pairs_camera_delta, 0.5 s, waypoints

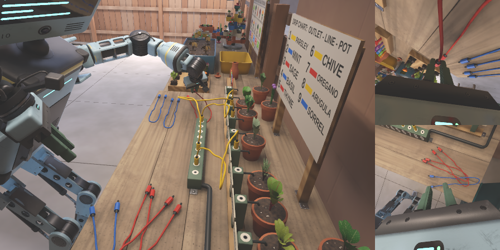R -249 53 505, 40 67 63, 46 45 -77, 27. L 37 -188 1305, -2 36 93, -94 32 -15, 13. Base. Camera 1370, 2 -86 -50

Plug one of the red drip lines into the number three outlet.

R: position x=+0 y=+0 z=+0 | L: position x=-18 y=+39 z=-124 rotation rx=-16.4 ry=+1.6 rz=-30.0 grip=-13 | base forward=+0 left=+0 turn_left=+0.0
